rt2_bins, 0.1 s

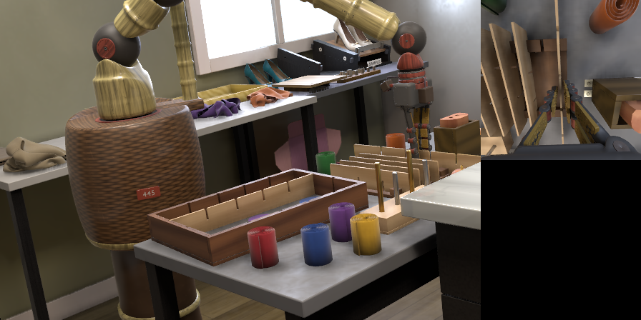R 472 637 50, 0 0 -100, -41 91 -1, 13. Camera 2051 -202 498, -95 24 -23, 27 95 -14

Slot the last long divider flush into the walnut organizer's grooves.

0 128 128 128 128 128 128 254
